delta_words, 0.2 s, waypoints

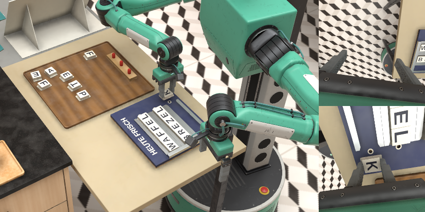R 83 1365 1493, 0 100 0, -81 0 -58, 37. L 200 1169 984, 1 100 0, -40 0 92, 110. Base. Camera 1421, 3 69 72, 100 -4 0

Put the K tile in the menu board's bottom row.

R down 8 near 1 tipaway 0 close 9 L right 0 B500500500
